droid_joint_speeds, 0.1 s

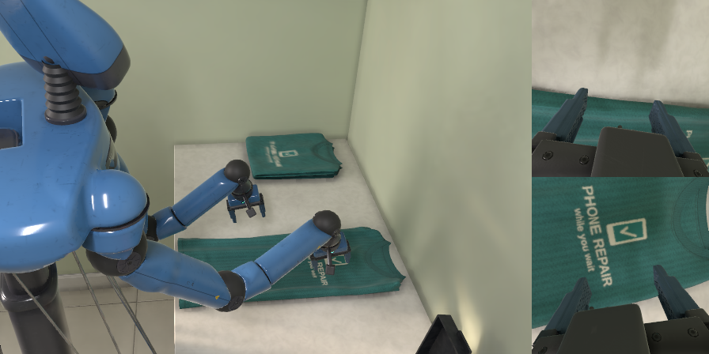R joints -17 36 71 10 -87 -62, 679 4 891, 29 27 -92, 95 -22 23, 84. L joints 2 9 115 -13 -109 71, 514 276 891, 25 22 -94, 95 -22 20, 83. Torso joints 642. Base. Camera 51 -1051 2049, 29 76 -58, 94 -34 4

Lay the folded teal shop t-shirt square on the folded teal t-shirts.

[-0.03, -0.14, 0.26, 0.13, -0.29, 0.09, 0.10, -0.21, 0.29, -0.42, -0.15, -0.04, 0.15, 0.11, 0.000, 0.000, 0.000, 0.00]
